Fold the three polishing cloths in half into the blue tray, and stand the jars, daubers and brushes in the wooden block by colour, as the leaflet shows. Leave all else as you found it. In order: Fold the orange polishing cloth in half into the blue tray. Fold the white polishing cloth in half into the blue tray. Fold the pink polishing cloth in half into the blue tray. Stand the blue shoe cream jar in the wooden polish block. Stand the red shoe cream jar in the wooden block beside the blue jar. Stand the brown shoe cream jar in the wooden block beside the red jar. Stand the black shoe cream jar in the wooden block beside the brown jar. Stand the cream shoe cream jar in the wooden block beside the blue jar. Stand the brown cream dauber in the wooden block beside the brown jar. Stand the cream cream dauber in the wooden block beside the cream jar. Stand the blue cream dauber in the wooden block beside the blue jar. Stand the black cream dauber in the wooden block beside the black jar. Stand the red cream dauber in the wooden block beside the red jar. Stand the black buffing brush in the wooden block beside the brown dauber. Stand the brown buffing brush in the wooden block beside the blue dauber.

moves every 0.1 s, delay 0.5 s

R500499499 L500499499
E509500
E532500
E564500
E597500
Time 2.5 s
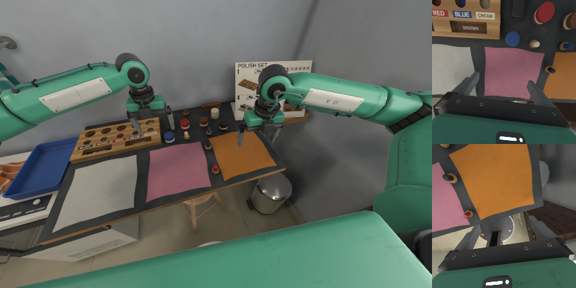C548 R534595339500600500598500518110e624554322 L442593354500600500598500518110e368549297 E490548

E623500
E637500
E637500
E623500
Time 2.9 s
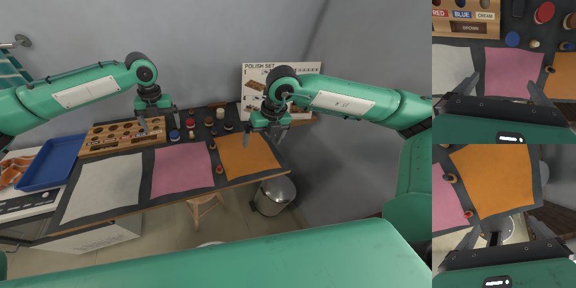C548 R542595336500600500599500510110e630554312 L451593357500600500599500510110e373549307 E494548

E597500
E562500
hold
hold
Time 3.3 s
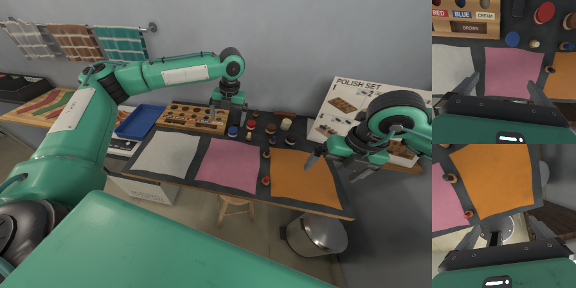C548 R588595300500600500591500460110e653554236 L520593364500600500592500460110e427549359 E524548

hold
hold
hold
hold
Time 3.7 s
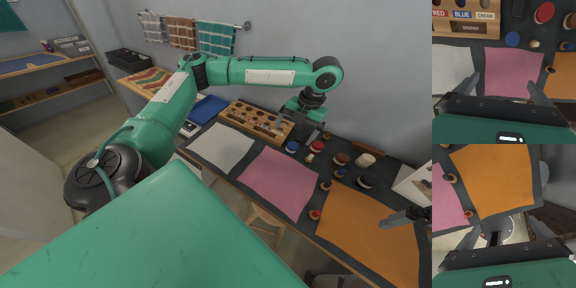C548 R608595260500600500568500427110e642554174 L570593345500600500568500427110e483549376 E547548

E499500
E486501
E460503
E426506
E396509
E377510
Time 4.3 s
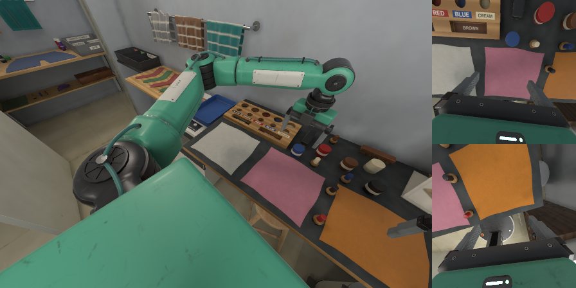C548 R608595257500600500566500425110e641554171 L573593343500600500567500425110e486549377 E548548

E374511
E386510
E415507
hold
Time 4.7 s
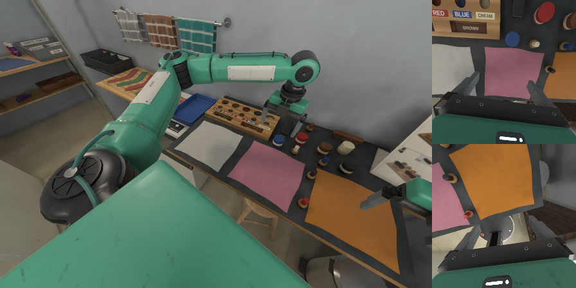C548 R601595278500600500580500440110e650554200 L550593356500600500580500440110e458549372 E537549

hold
hold
hold
hold
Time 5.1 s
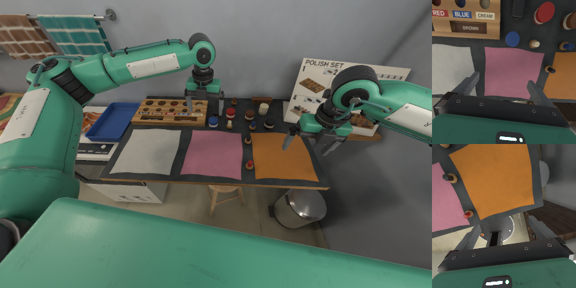C551 R569594320500600500598500482110e648553273 L488592366500600500598500482110e399548339 E510551

hold
hold
R499502499500499500497 L510501501500499500497
R499505499500498500492 L521503504500498500492
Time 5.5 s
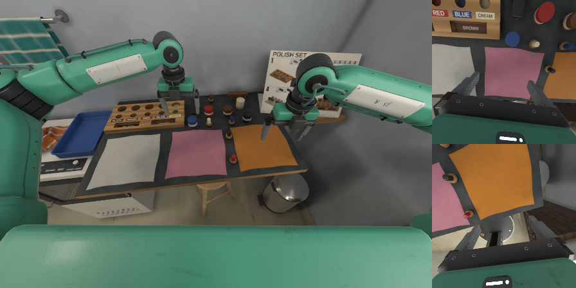C552 R553594331500600500600500499110e639553298 L466592363500600500600500499110e382548321 E500552

R500508499500498500500 L529504507500498500500
R501509499500498500494 L532504508500498500494
R500509499500497500500 L536504509501497500500
R500509498500497500494 L540504509501497500494e539498516
R500510498500497500500 L542504509500497500500
R500511499500496500494 L543505510500497500494
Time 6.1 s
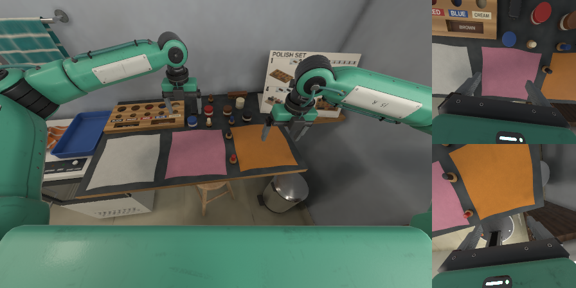C552 R553595331500600500600500501102e639553298 L470593364500600500600500501102e386548323 E500552

R499512499500496500500 L543507511501497500500
R499512499501497500495 L543507511501496499495
R499512499501497500500 L543506510501497499500
R499512499500497500495 L541506509501497500495e544501504
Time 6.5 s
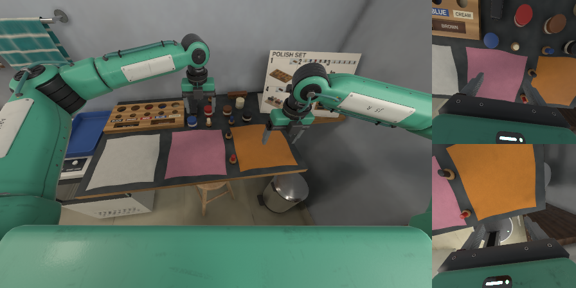C552 R553599331500600500600500504090e639555298 L483594368500600500600500504090e401548330 E500552

R499512499500498500500 L539507508
R499512499500498500496 L536507508500498500496
R499511499 L531509506
R499511498500499500497 L527510505501499499497
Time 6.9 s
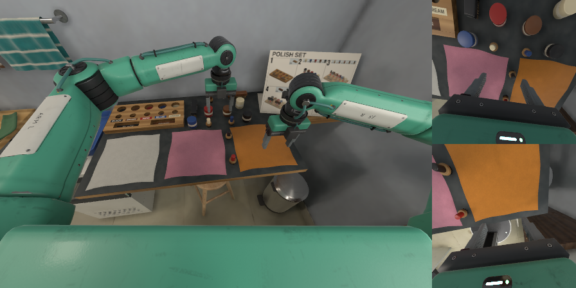C552 R553605331500600500599500510079e639558297 L505598373500600500599500510079e420550335 E500552

R499511499 L524512503
R499512499 L522514502
R499513499 L520518502
R499513499500500500496 L520523503500500500496e527510493
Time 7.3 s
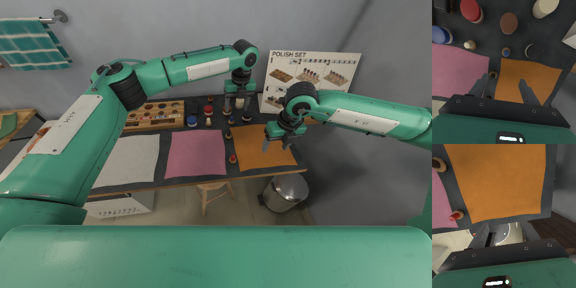C552 R553611331500600500599500514070e639560297 L523601377499600500599501514070e439551336 E500552

R499512499 L518525502
R499513499 L517525502
R499512499 L515524501
R499510499500500500497 L513521501501500499497
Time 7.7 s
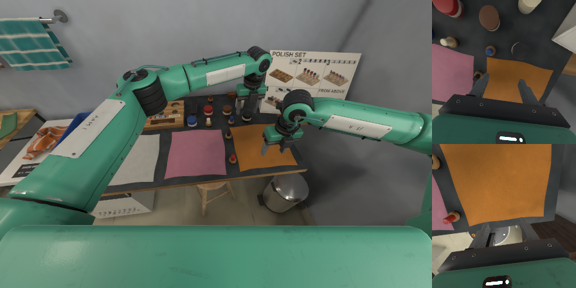C552 R553616331500600500599500515067e639563297 L534607379500600500599500515067e451554335 E500552

R499508498 L510518500
R499506498 L507512500
L504506499
hold
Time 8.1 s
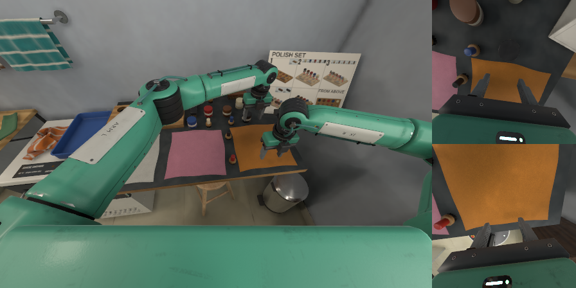C552 R553622331500600500599500515063e639566297 L542617380500600499599500515063e463560332 E500552

hold
hold
hold
hold
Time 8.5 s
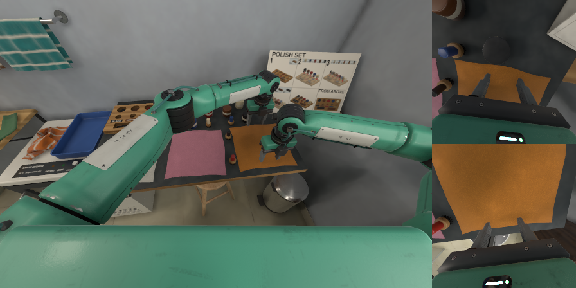C552 R553627331500600500599500515060e638568296 L548627381500600500599500515060e470564329 E500552

R498498499 L498498498
L498497497
L498498498
hold
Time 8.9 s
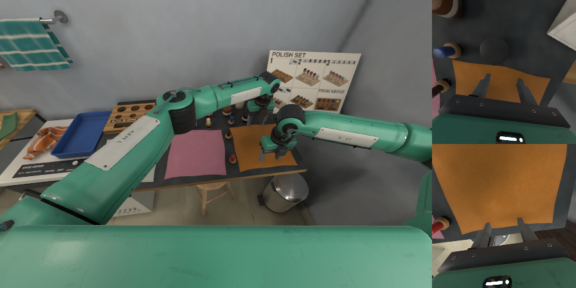C552 R553627331500600500599500515060e638568296 L548627382500600500599500515060e470565329 E500552

hold
R499501499 L499501498
R499503498 L499503498
R499505498 L498504499
R499506499 L498505499
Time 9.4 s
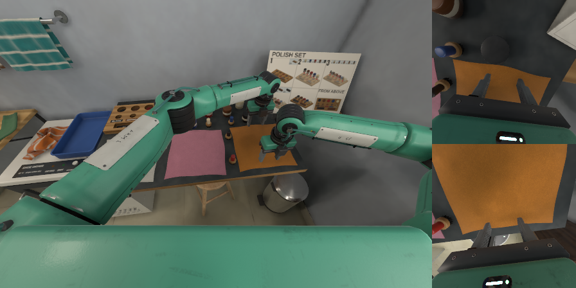C552 R552627331500600500599500515060e638568296 L548627381500600500599500515060e470565330 E500552

R499506499 L498506498
R499506499 L499506498
R499505499 L499505498
R499505499 L499505498
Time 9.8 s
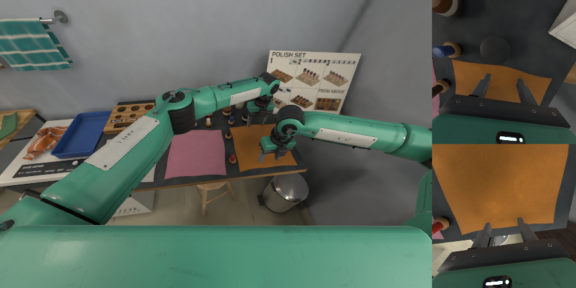C552 R552628331500600500599500515060e638568296 L548628381500600500599500515060e470565329 E500552

R499504499e498499502 L498504499
R499503499 L499502499
L499501499
hold
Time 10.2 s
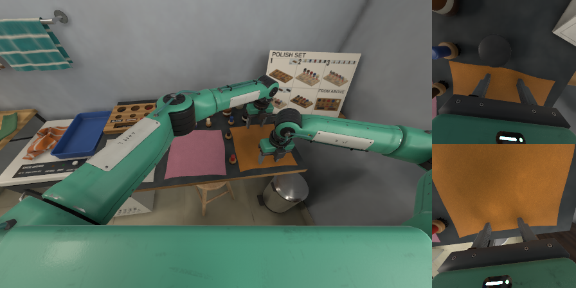C552 R552631331500600500599500515060e638570296 L548631381500600500599500515060e470567329 E500552

hold
R500501500 L499501499
R500502499 L499502499
hold
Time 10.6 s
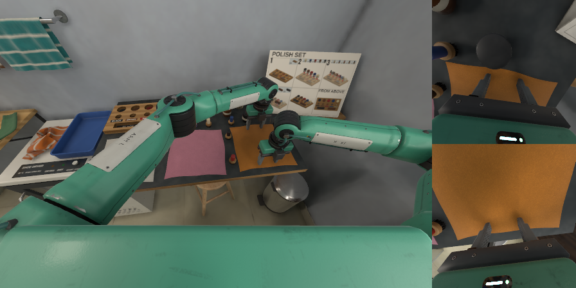C552 R552633331500600500599500515060e638569297 L548633381500600500599500515060e470568329 E500552

hold
R499502499500500500494 L499502499500500501493
hold
hold
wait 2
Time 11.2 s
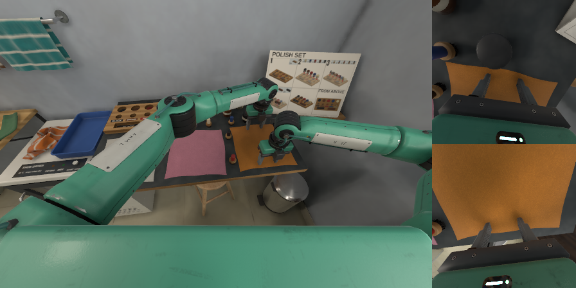C552 R553633331500600500599500515060e638570297 L548633381501600500599499515060e470568329 E500552

R499502499500500500493 L498502498500500500494
hold
hold
hold
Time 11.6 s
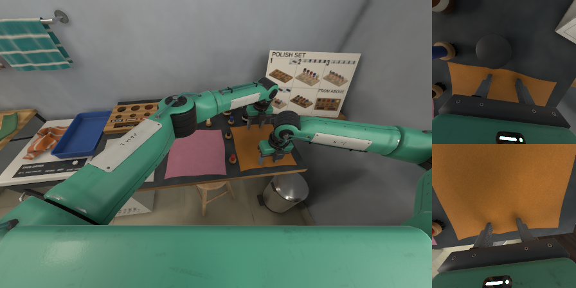C552 R552633331500600500599500515054e638570297 L548633382500600501599500515053e471568329 E500552

R499502499500500500493 L498502498499500500494
hold
hold
hold
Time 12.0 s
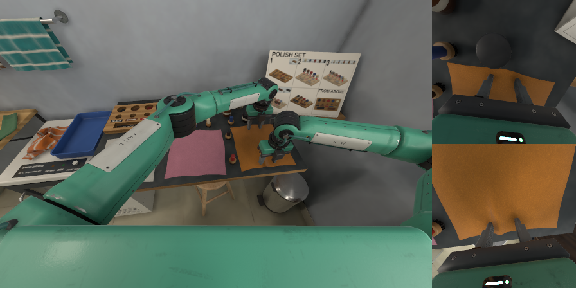C552 R552633331500600500599500515048e638570297 L548633381501600501599499515047e470568329 E500552

R499502499500500500494 L498502499500500501494
hold
hold
hold
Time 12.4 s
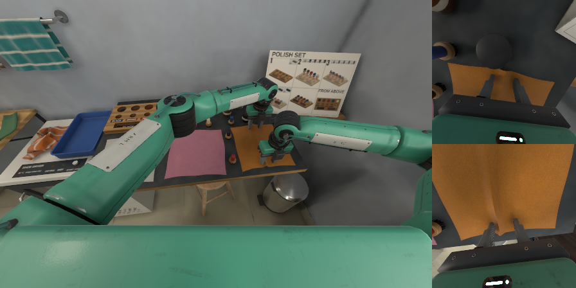C552 R552633331500600500599500515041e638570297 L548633381501600501599499515042e470568329 E500552

R499502499500500500494 L498502499499500500493
hold
hold
hold
R499502499500500500493 L498502499500500500494
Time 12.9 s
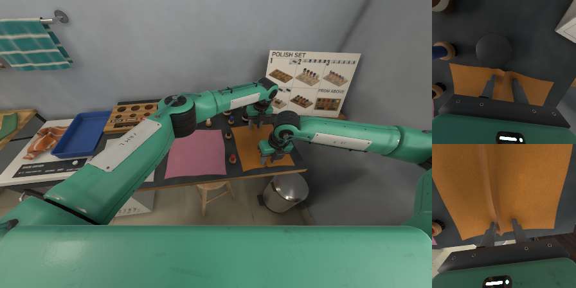C552 R552633331500600500599500515036e638570297 L548633381500600501599500514036e470568329 E500552

hold
hold
hold
R500502499500500500493 L498502499500500501493
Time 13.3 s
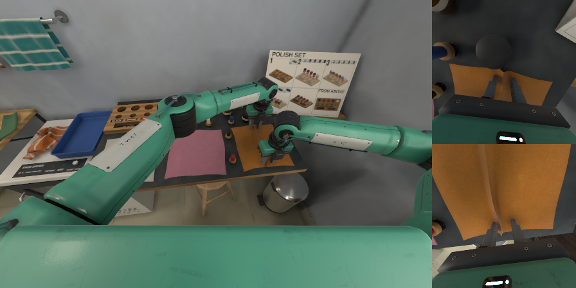C552 R552633331500600500599500515030e638570297 L548633381500600500599500514030e470568329 E500552

hold
hold
hold
R500502499500500500494 L498502499500500500494
hold
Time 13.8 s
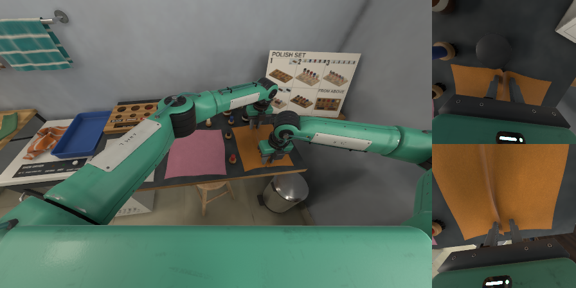C552 R552633331500600500599500515024e638570297 L548633381501600500599499514024e470568329 E500552

hold
hold
R500502499500500499494 L499502499500500500494
R500502499500500499494 L499502499500500500494
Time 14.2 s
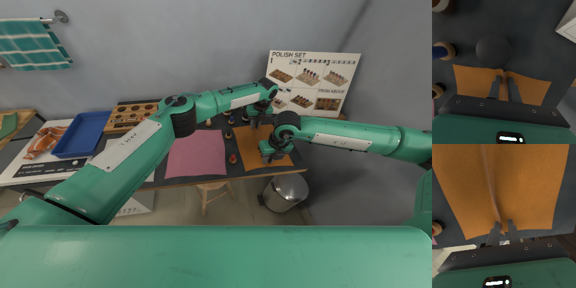C552 R552633331500600500599500515013e638570297 L548633381500600500599500514012e471568329 E500552

hold
R500502499500501500495
hold
hold
hold
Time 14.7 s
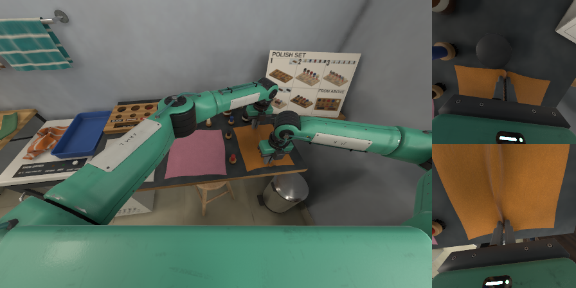C552 R552633331499600500599501515005e638570297 L548633381500600501599500514004e470568329 E500552

hold
hold
hold
hold
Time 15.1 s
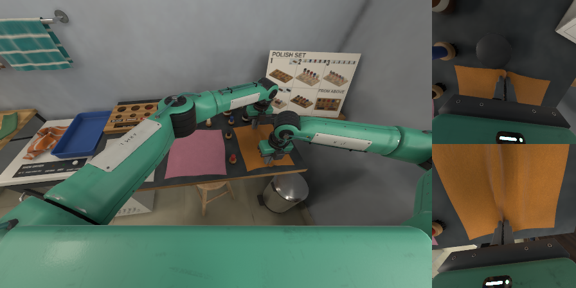C552 R552633331500600500599500514002e638570297 L548633381500600501599500514003e470568329 E500552

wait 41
R501496499 L499497499
R501491499 L499491499e501494500
R499485499 L499485498500500500495e501490501
R498481498 L498481498
R498479498 L498479498
R499479499 L498478499
R499478500 L499477499
R499476500 L499475499
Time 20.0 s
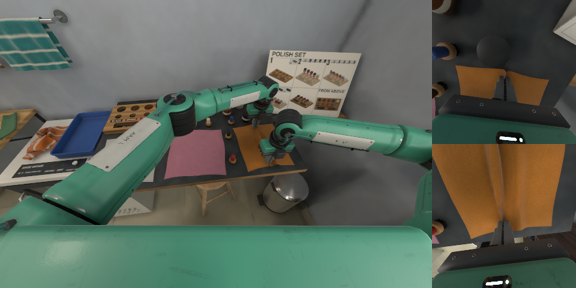C552 R552631331500600500599500514002e638569296 L548630381500600500599500514003e470567329 E500552

R499475498 L498474499
R499474498 L498474499
R499474499 L499474499
R499474499e500495501 L499474499e505485498
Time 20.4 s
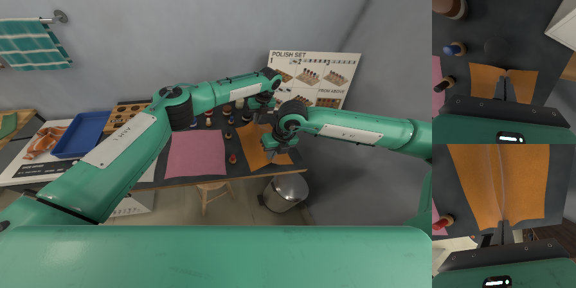C552 R552622331500600500599500514002e638565297 L548622381500600500599500514002e469562330 E500552

R499474499e500486502 L499475498e506484499
R498475499 L498475498
R498476499 L498475499
R498477499 L498476499
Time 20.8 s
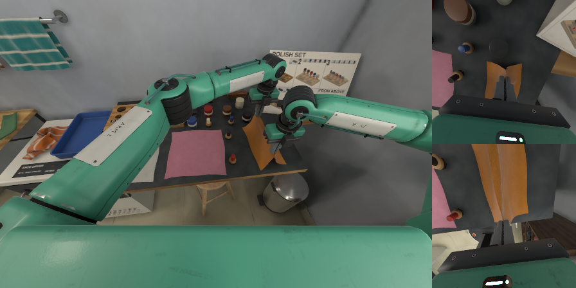C552 R552611331500600500599500514002e639561297 L548611381500600500599500514002e468557331 E500552

R499478499 L499478499
R499480498 L499480499
R499482499 L499482499
R499484499 L498484499
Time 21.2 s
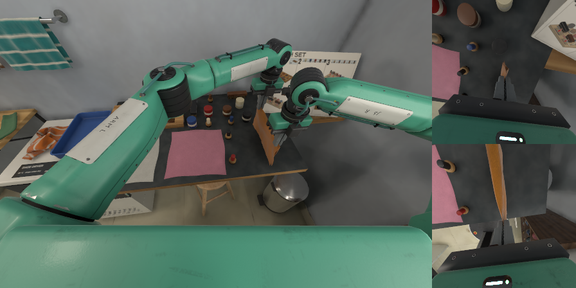C552 R552600330500600500599500514002e638555298 L547600381500600501599500514002e468550330 E500552

R498487499 L498487498
R498490499 L498490498
R499494498 L499494499
hold
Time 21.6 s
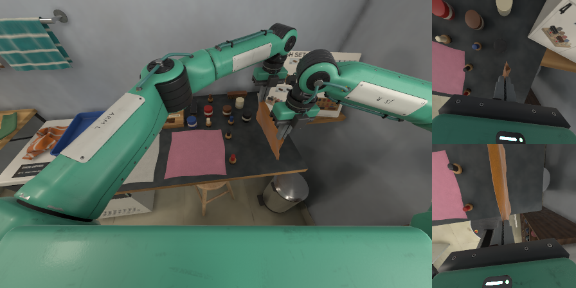C552 R552591330500600500599500514002e638552298 L547591381500600500599500514002e469545330 E500552

hold
R499500499
hold
hold
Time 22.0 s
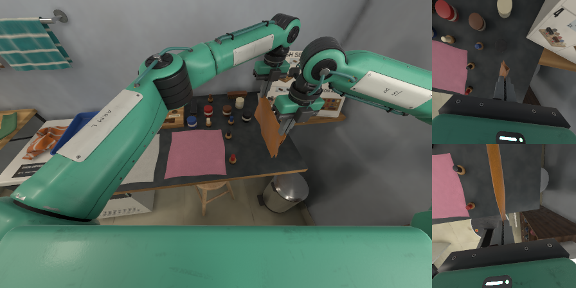C552 R552586330500600500599500514002e637549299 L547586381500600500599500514002e470543329 E500552

hold
L498500498
hold
L498499499
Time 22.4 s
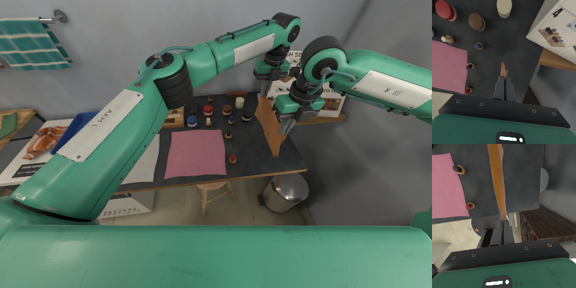C552 R552586330500600500599500514002e637549299 L547586381500600500599500514002e470542329 E500552

hold
hold
hold
hold
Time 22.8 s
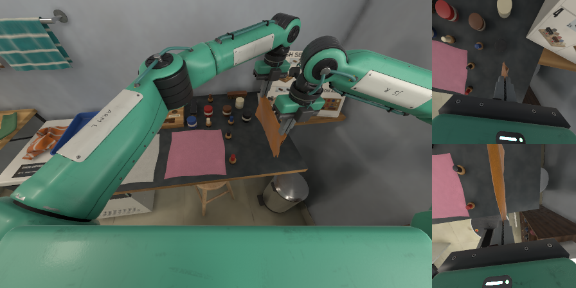C552 R552586330500600500599500514002e637549299 L547586381500600500599500514002e470543329 E500552

hold
hold
hold
hold
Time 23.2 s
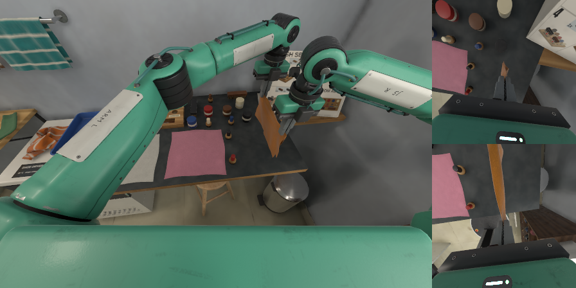C552 R552586330500600500599500514002e637549299 L547586381500600500599500514002e470543329 E500552

hold
B500504501
B500511502
B501519502
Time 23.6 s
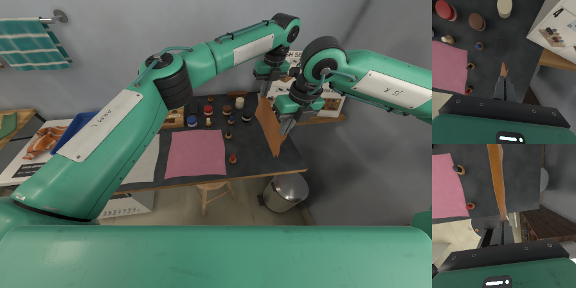C552 R552586330500600500599500514002e637549299 L547586381500600500599500514002e470543329 E500552

B501526503
B501534505
B501541506
B501546507
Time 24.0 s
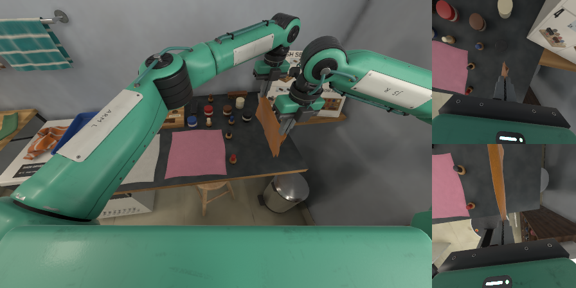C552 R552586330500600500599500514002e637549299 L547586381500600500599500514002e469543329 E500552

B501552508
B501557508
B501561508
B501564509
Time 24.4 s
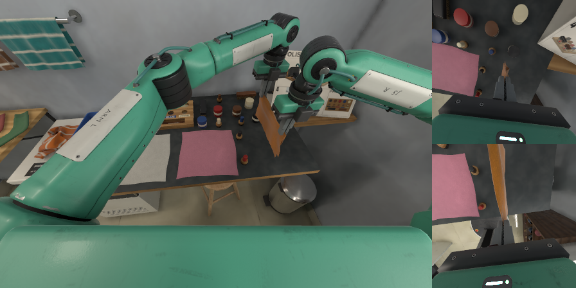C552 R551586330500600500599500514002e638549299 L547586381500600500599500514002e471543329 E500552

B501567510
B501570511
B501571511
B501572510
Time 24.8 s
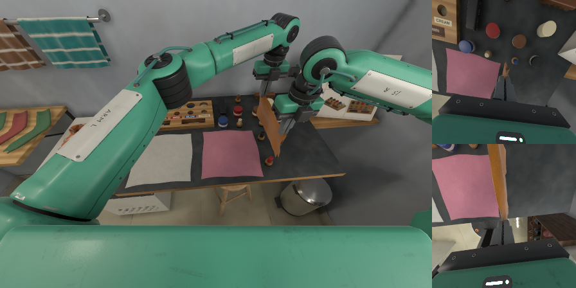C552 R552586330500600500599500514002e636549299 L547586381500600500599500514002e469543329 E500552

B501570510
B501568510
B501566510
B501563509
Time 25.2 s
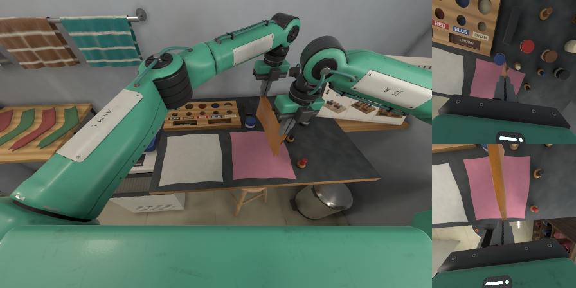C552 R552586330500600500599500514002e637549299 L547586381500600500599500514002e469543329 E500552

R498499499500499500500 B501558508
B501554508
B501548507
B501543506
